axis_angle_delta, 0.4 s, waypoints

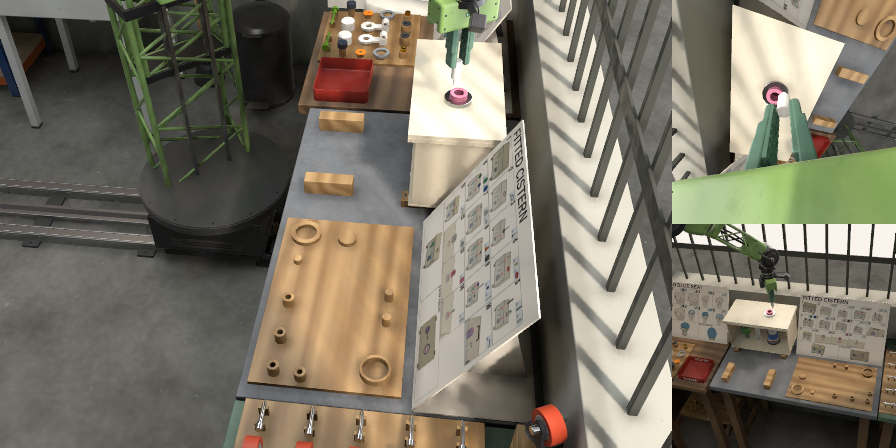R 915 122 1097, 1 0 -100, -22 -98 0, 15. Base. Camera 1702 -682 1819, -58 39 -71, 58 82 -2

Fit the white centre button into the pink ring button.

position: -1.1 2.6 -1.6; rotation: 0.68 0.73 -0.11 0.3; gripper: 0.8
base: 0.0 0.0 0.0
